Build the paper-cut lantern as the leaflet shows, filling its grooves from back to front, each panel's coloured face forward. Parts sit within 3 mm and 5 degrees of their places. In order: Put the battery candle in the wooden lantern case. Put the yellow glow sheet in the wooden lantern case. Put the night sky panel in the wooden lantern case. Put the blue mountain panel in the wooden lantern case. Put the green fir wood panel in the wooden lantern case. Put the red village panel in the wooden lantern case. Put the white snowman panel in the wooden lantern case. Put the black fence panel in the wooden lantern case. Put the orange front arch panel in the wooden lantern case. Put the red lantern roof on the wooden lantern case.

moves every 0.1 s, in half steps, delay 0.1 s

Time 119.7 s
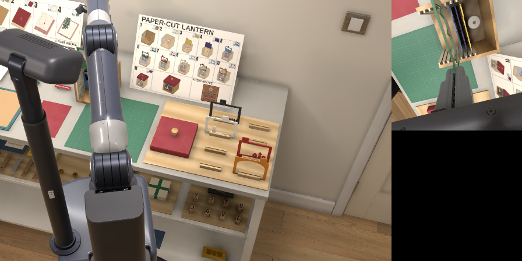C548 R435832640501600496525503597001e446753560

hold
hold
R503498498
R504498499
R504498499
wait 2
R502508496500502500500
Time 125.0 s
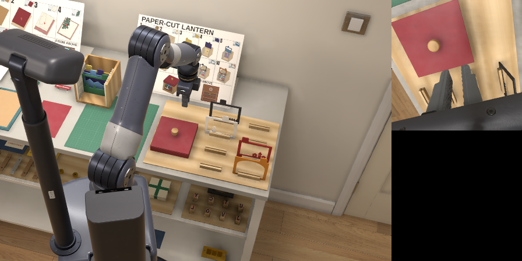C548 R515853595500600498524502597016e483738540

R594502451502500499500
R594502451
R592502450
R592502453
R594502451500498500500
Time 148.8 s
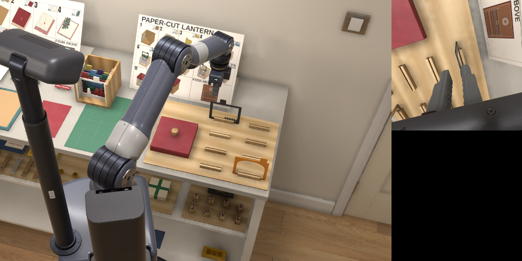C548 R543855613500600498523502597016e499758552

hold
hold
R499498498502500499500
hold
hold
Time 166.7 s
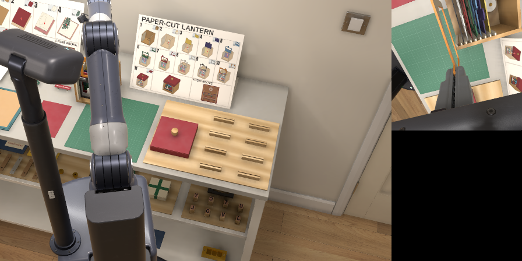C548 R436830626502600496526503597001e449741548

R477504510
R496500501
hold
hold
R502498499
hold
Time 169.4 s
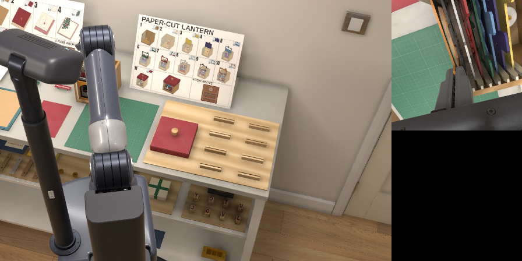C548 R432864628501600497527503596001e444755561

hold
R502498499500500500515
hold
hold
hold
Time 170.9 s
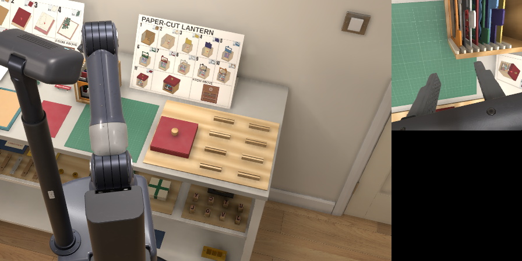C548 R442852622504599515499485599050e448741548

R539504473516468491500
R538504474516468491500
R539504473514470489500
R539504473514470489500
R539504473514470489500
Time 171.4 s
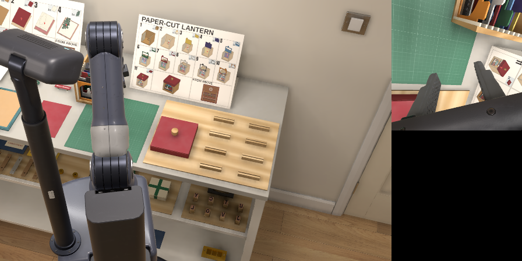C548 R452854614506595530468474591050e453735540

R543504470513470488500
R541504471515470486500
R541504471515470486500
R543504470515472486500
R544504469513472485500
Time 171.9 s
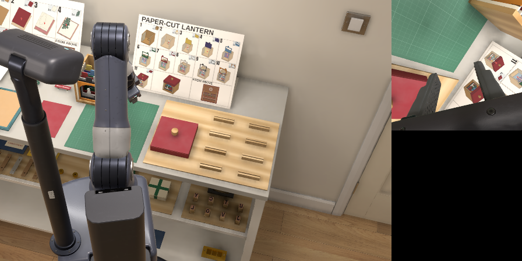C548 R463855607506590544439468573050e458731535

R544504469513472485500
R546504468515472483500
R549506465517472482500
R553508464517474479500
R553510464514476479500
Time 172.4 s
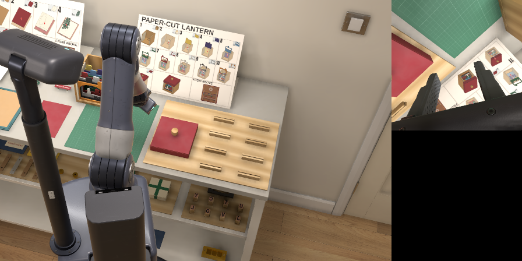C548 R475857597505582558418471549050e464730532

R554516462514476479500
R557522459516476478500
R557528459517478477500
R560536457517480477500
R561542458517482477500
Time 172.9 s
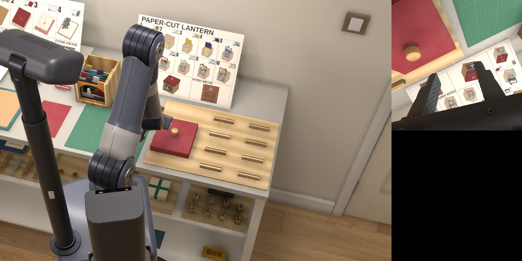C548 R489863586506571570405484525050e479735537

R560546460519484475500
R549542465519490478500
R538532474515494483500
R521518484510496490500
hold
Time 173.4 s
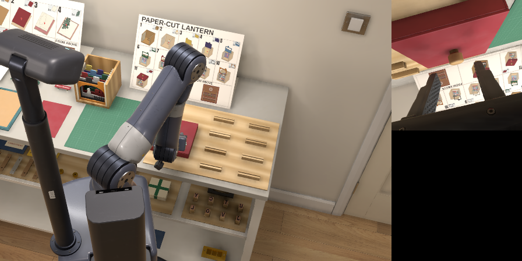C548 R502874577509558581401499512050e507755543

R499502498
R500500500
hold
R498508514
R498522534499500498500
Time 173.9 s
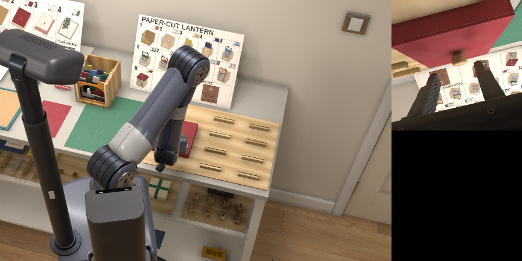C548 R502874577509557581401499512050e510758543

R498526544
R499524538
R501522532
R502520526
R502510516
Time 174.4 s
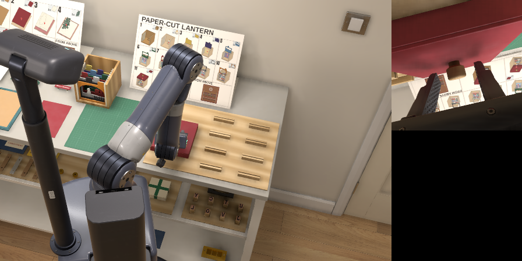C548 R502881587510558581401500512050e506763551

hold
hold
R499500498500500500460
R499500498500500500460
R500500500500500500460
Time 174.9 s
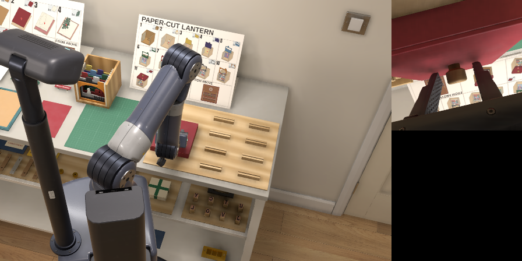C548 R503882588510558581401500512042e505764553

R500498500500500500463
hold
hold
R499500498
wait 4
R497500500
hold
hold
R496474501
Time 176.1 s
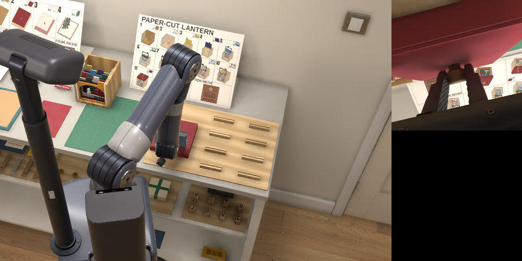C548 R502882588510558581401500512025e505765553

R489446506
R477426515
R462416526
R451414535
R446420538500500503500
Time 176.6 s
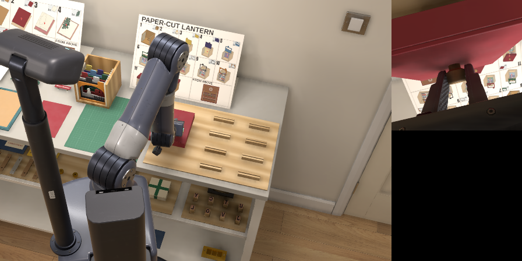C548 R498868592510558581401500512025e493749547

R440428543
R435436547500500500500
R429446552500500500500
R427458556
R422468559
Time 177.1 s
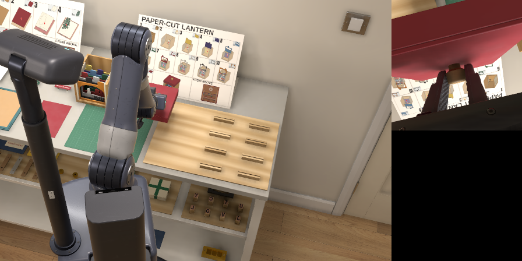C548 R481849605510559580401500513025e469733536

R422480559498500501500
R420488561
R419494559
R418498560500500500500
R420498561
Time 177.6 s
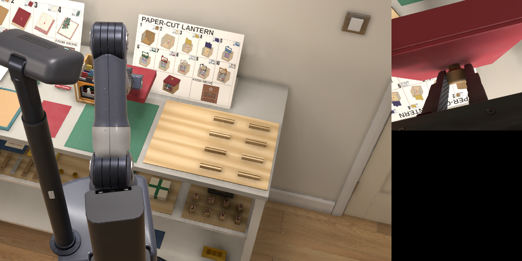C548 R459844623510559580401500513025e455733538

R419500562498500501500
R420500561
R421502558
R424508555500502500500
R441512545
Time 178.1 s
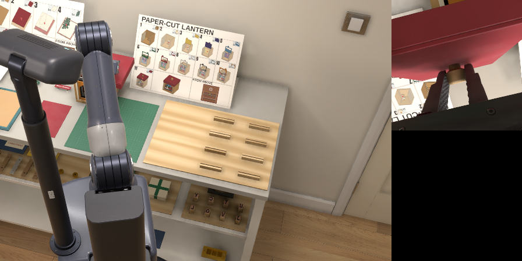C548 R437845640510560579401499513025e443740546

R460512530500500500500
R481504515
hold
hold
hold
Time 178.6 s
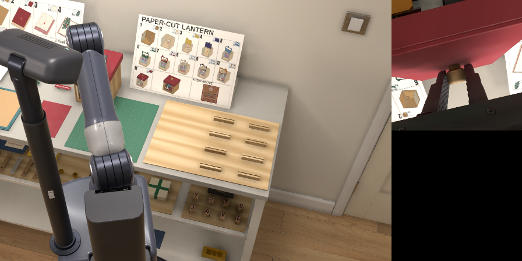C548 R428847648511560579401500514025e438746550

hold
hold
hold
R503496498
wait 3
R497502502496500498500
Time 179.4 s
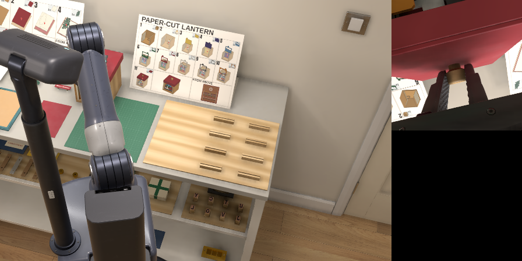C548 R428847648511560579401499514025e438745550

R490504507492500496500
R489504506492500496500
R490504503495500496500
R496506501498500497500
R502508499
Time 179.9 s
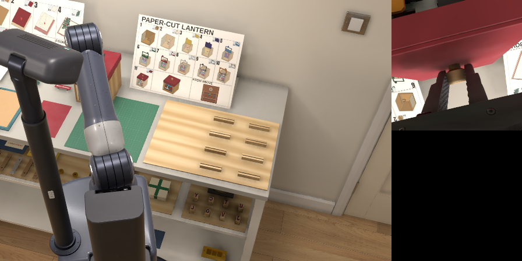C548 R425849650513564576401503513025e436747551

R505506494
R506502491
R505500494501500502500
R505504496504500502500
R505508496505502504500
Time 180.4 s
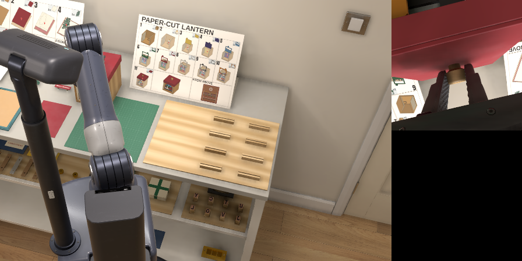C548 R426850649512563577401503513025e436747552

R504512495507500502500
R502516496507500502500
R502518499504500502500
R502514499
R502510499501500502500
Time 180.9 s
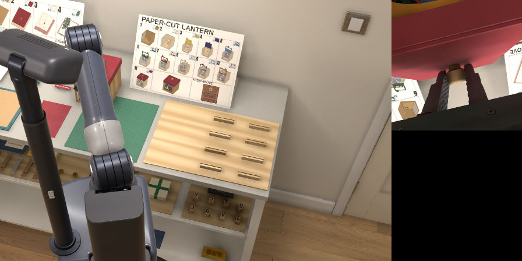C548 R426855649511560579401500513025e435750554

R502506499
R502502499
R502500499
hold
hold
R502500499500500500526
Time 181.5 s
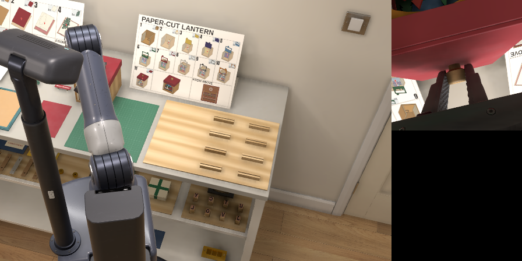C548 R426856649510560580401500513025e435751555

hold
hold
hold
hold
hold
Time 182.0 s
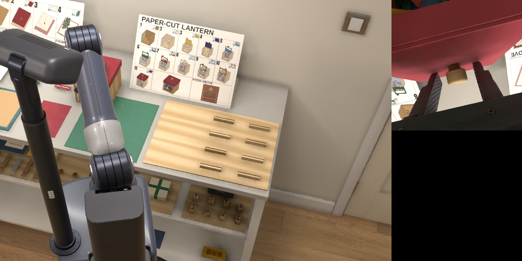C548 R426856649511560579401500513051e435751555

R501494494
R500482477
R499468458
R496452445
R496442442
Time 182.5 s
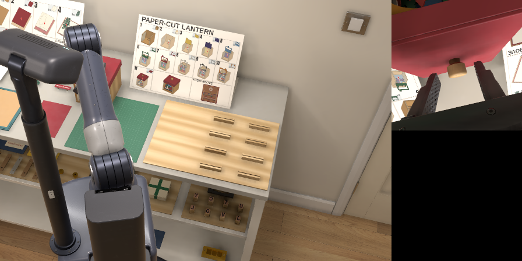C548 R426853644510560580401500513051e435747551

R496434442
R499432446
R497444457
R498464471
R499482486
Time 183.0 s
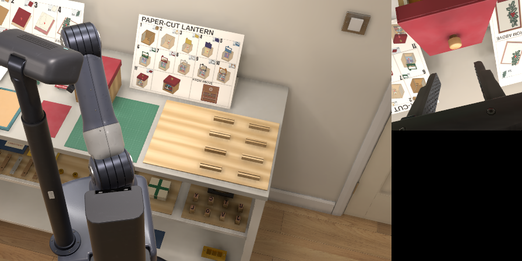C548 R424836630510559580401499513051e438734535

R501492494
hold
hold
hold
hold
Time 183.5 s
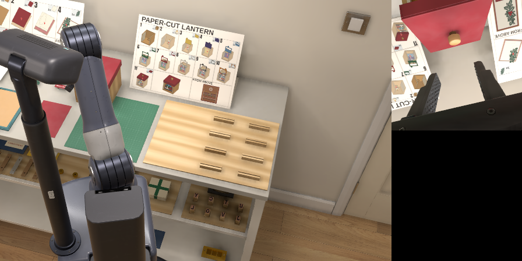C548 R423834628510560580401500513051e439732532

hold
hold
hold
hold
hold
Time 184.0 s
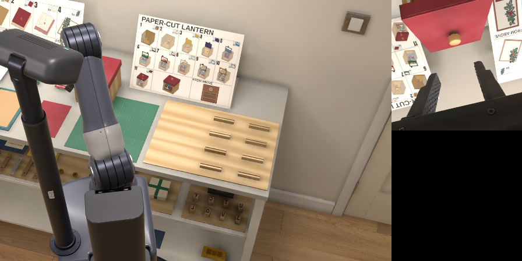C548 R423834628511560580401500513051e439732532

done
